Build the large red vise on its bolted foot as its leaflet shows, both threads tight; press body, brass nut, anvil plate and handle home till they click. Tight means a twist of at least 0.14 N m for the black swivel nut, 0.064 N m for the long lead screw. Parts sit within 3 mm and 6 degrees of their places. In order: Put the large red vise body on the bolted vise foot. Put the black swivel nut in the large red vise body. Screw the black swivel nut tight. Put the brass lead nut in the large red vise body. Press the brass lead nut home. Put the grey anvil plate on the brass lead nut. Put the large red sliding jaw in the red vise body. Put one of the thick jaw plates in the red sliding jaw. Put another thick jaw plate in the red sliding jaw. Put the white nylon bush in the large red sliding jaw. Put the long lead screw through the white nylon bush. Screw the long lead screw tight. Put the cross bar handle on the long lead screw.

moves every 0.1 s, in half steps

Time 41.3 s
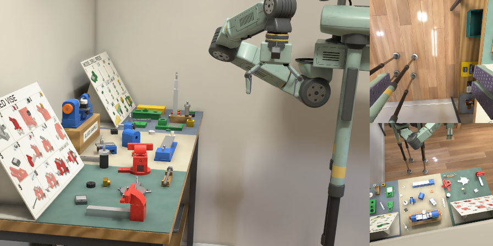C513 R564563619500600500402500518120e536537698

R500500500500500500480
R487506508496500501500
R464516523492498501500
R440528540483494508500
R422536551471492516500e480538622
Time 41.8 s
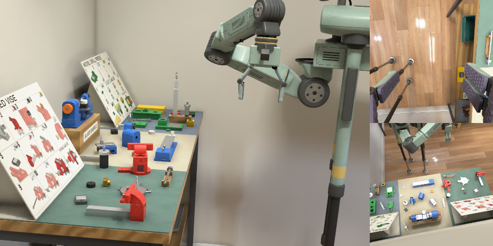C513 R555568625496599490401497515100e533541707

R419538555468490528500e493530641
R424534551470490538500e505528628
R421534543478488539500e507542604
R407540541487484530500e505558590
R397544537488482510500e504580580
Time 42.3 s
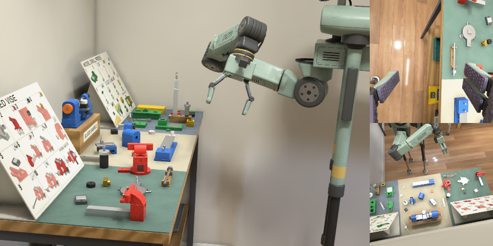C513 R532578637472590467404472506100e532552738

R394544535486482488500e504598567
R392544532482484473500e505606549
R392546532481484467500e505602533
R396546533480486471500e507588519
R394546533481488479500e507572509
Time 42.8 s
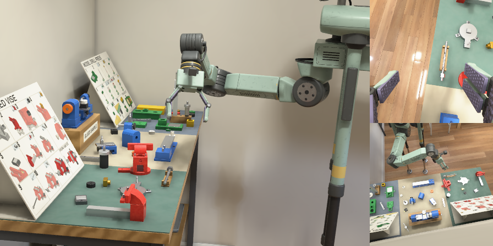C513 R503590646499586449400496494100e534578750

R396544531484492487500e503554496
R394544533489496492500
R392544532492498497500
R399544529
R416542522
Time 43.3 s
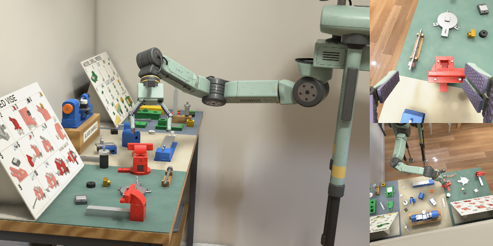C513 R475603654507581442400502490100e533587747

R442536510
R469524502
R488508498
hold
hold
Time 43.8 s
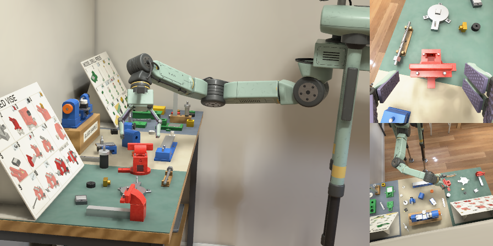C513 R469607655506582443400501491100e532588743

hold
hold
R502520486
R504540474500500502500
R504546470
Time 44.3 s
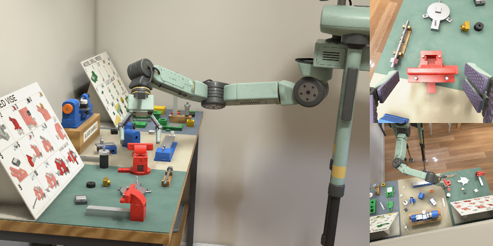C513 R469612651505582443400500491100e532590742

R504538474
R502520484
hold
hold
R500500502500500500460
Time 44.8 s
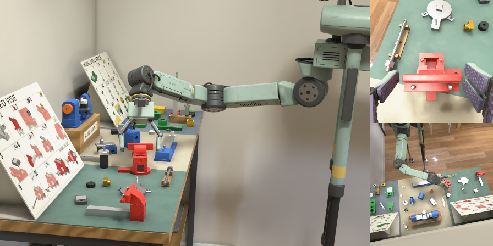C513 R470616649505582443400500491100e532592741

R500500500500500500460
R500500500500500500460
R500500500500500500460
R500500500500500500460
R500500500500500500460
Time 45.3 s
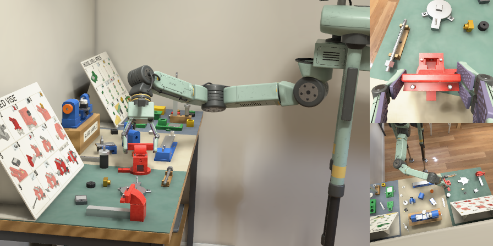C513 R470616649505582443400500491079e532592741

R500500500500500500490
R500500500500500500490
R500500500500500500490
hold
hold
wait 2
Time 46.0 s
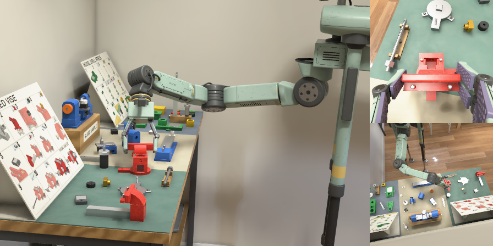C513 R470616649505582443400500491079e532592741

R501486504504506499500
R502472512509516497500
R506464525514528498500
R509464538520538499500
R509466548522546503500e512464540
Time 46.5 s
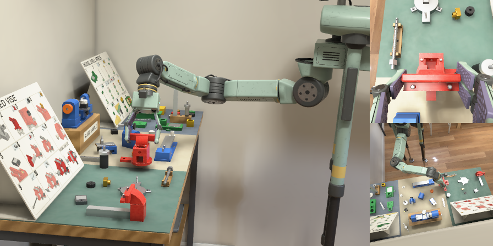C513 R471609655493588454401500515079e532586746

R510466552521548507500
R510468552517550511500
R510470552513550510500
R511472550509550509500
R511472550505552509500
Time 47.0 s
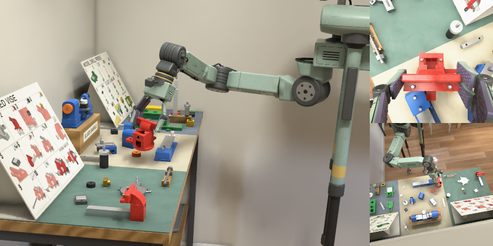C513 R474601669467591475419487558079e537576757

R511476550499554504500
R511482548494552499500
R511486548492554499500e515494522
R513490548492554499500e513498520
R515494547492554499500e513500520
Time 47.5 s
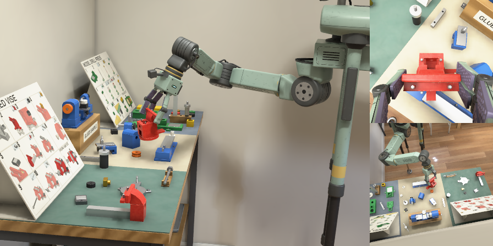C513 R477596682458590488457491590079e541573764

R515498549492552499500
R517504549492552499500
R517506549494550499500
R518508543496544499500e517482521
R513506534500534500500e516464517
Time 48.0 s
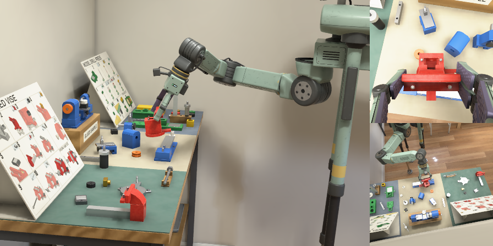C513 R481598695456590503500497600079e546572770

R507504519500520500500e511470510
Re504488503
R500500500
hold
B500500501
B503504508
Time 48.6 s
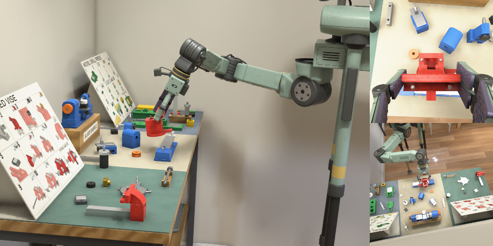C513 R482598696456590505505497600079e547568771

B508512520
B513521535
B517528547
R500500498502500500500 B520534558
R500500498 B522538564
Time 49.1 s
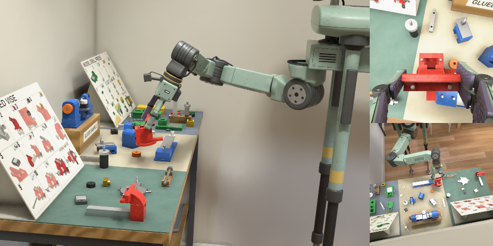C513 R474598660456590499491497600079e528568744

B522539566
B522539566
B521536561
B519532555
B515526544
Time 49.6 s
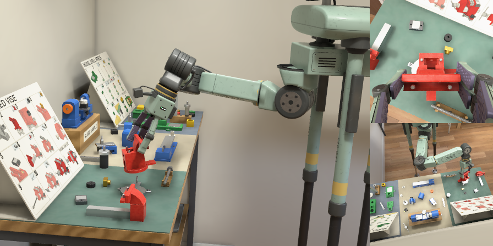C513 R472599598457590489468496595079e505568692

B511518531
B506509516
hold
hold
hold
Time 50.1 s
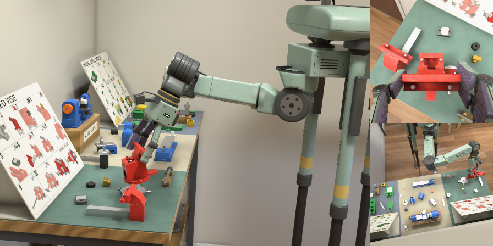C513 R474598583458590486463496593079e502568678

hold
hold
hold
hold
R500502512500510502500
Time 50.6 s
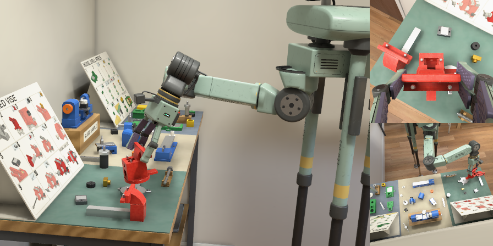C513 R474599583458590487463496593079e502568678

R500506526499520504500
R499508536499532508500e509468520
R498510540496542512500e511456520
R498512542496546516500e513446518
R497516544496544516500e512456512
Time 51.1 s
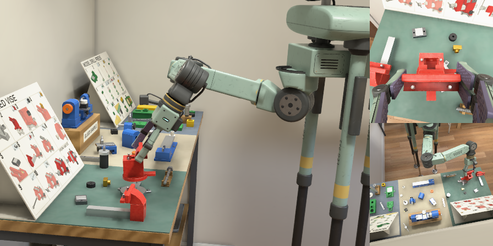C513 R474602593446584501497498600079e504560682

R499522532496532512500e505484507
R500528516497520508500
R501520506
hold
R500498502500502500500
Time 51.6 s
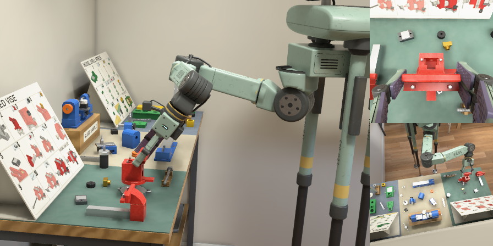C513 R474606597443582506510500599079e504559683

hold
R500500500500500500500
hold
R500502500
R500504502
hold
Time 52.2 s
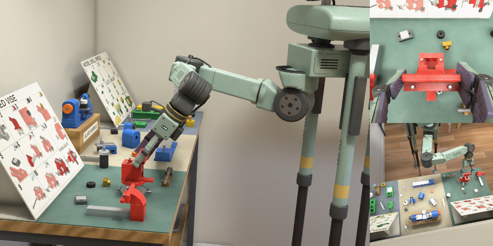C513 R473607597443582506511500599079e504559683

R500500500
R500504500
R500508500
R500510500
R500510500
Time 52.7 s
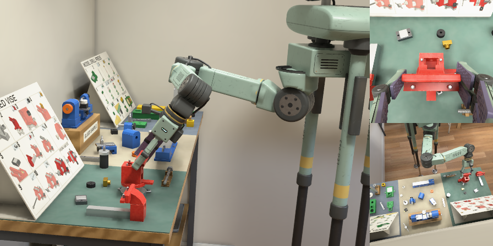C513 R473609597443582506511500599079e504560683

R500510500
R500510500
R500512500
R500512500
R500508498
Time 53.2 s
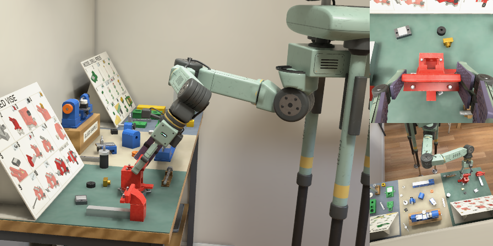C513 R473612597443582506511500599079e504561683

R500504500
R500502500
hold
R500498500500500502500
hold
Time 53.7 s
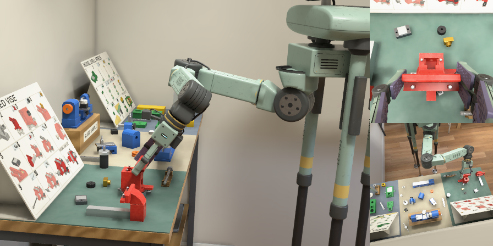C513 R473612597443582506511500599079e504562683

hold
R500506500
R500514500
R500518500
R500526500
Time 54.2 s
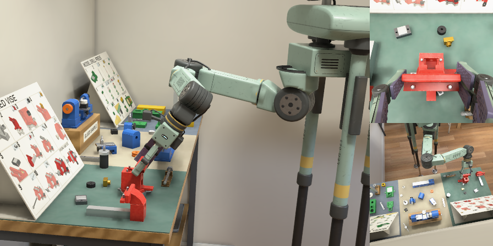C513 R473613597442581506511500599079e504562683

R500532500
R500538500
hold
hold
hold
R500528500
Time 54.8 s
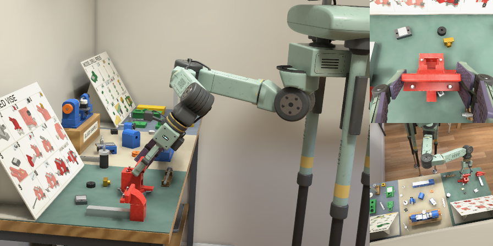C513 R473613597440580506511501599079e504562683

R500520500501500496500
R500510500500500498500
R500502500500500500517
R500500500
hold
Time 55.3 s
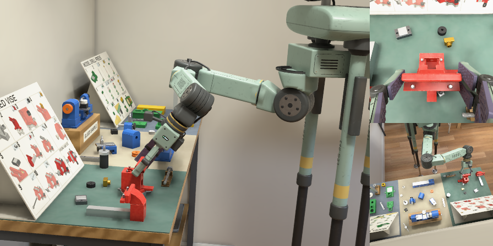C513 R473613597440580506511501599087e504562683

hold
hold
hold
R502498498
R514482498
R527462498e507460497
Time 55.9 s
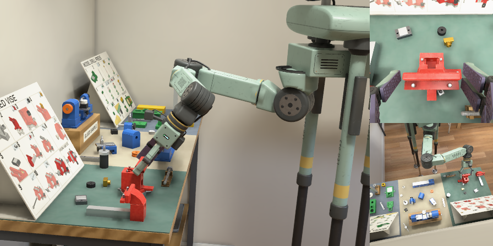C513 R475611597440580506511501599096e504561683

R518452499499500492500e512446504
R500450502497500479500e513460510
R468458509495498469500
R441472515495498465460
R424498519495500465460
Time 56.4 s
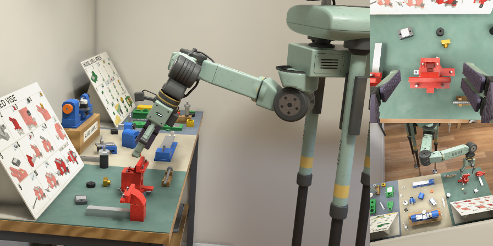C513 R471600598457590503510502599096e506554686

R416522524495500463460
R411540527497500465460
R413550527498500469460
R411554527498500469460
R417554526498500471463
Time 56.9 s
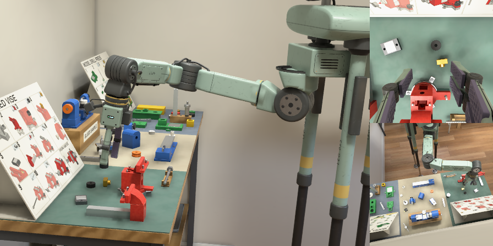C513 R447610605488599501511501599057e502563680

R436550521499500480500
R459542514500500488500
R481524507501500494500
hold
R500500500
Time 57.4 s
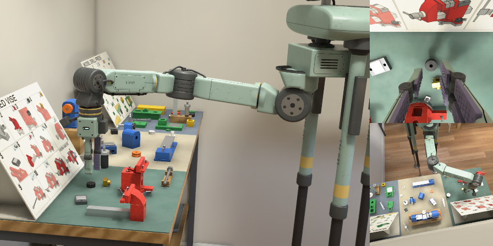C513 R438618608501600500511500599029e500568672

hold
R500504500
R500524498
R500546498
R500554500
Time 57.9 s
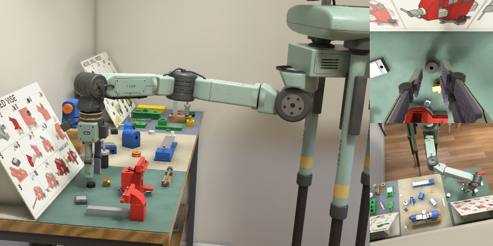C513 R438623608500600500511500599029e500570673

R498546500
R500524500
hold
R500500500
R500500500500500502471
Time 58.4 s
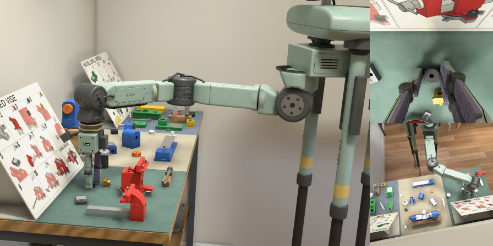C513 R438629608500600500511500599029e500574673

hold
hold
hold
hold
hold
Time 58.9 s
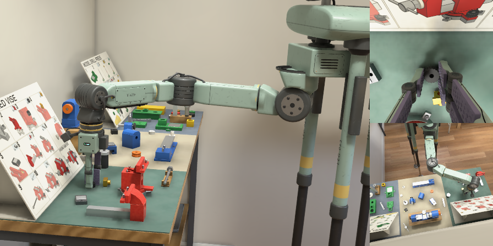C513 R438629608499600500511500599023e500574673

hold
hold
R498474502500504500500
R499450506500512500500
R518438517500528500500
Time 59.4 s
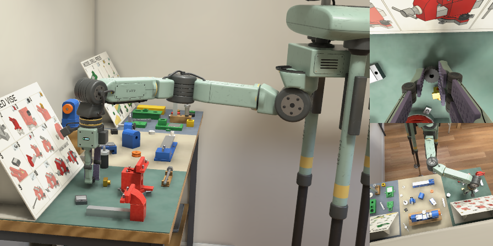C513 R437624609499600500515500599023e500571673

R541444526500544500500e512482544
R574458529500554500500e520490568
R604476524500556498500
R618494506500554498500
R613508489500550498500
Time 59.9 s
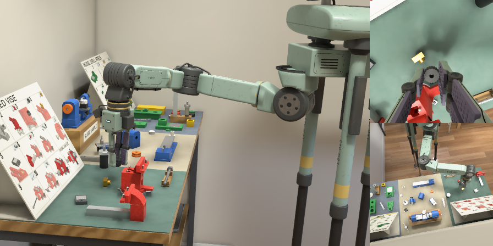C513 R458615614498600500557501582023e506568690

R582524482501536496500
R547532483501524496500
R520524491500512498500
hold
hold
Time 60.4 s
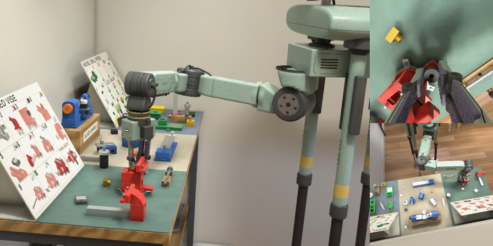C513 R470620611499600501572500569022e507569693

hold
hold
R500504498498500500500
R502506498
hold
R500502500
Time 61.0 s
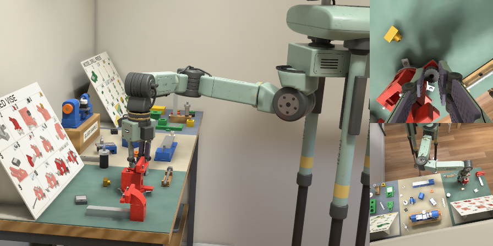C513 R470621611499600500572500569022e507570693

R500506500
R500510500
R500512500
R500512500
R500508500
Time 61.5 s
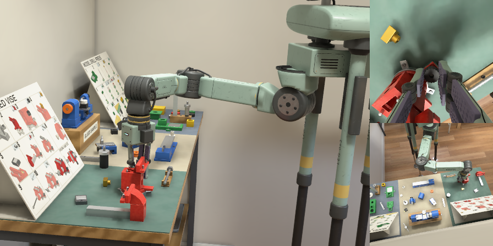C513 R470623611499600500572500569022e507571693

hold
hold
R500502498500516500500
R500502498500530500500
R500502498500538500500
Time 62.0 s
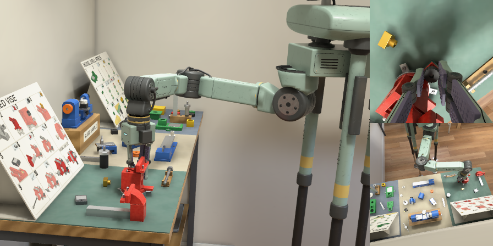C513 R470623611499600500581500558022e507571693

R500502498500538500500
R500502498500538500500
R500502498500534500510
R500502498500522500507
hold
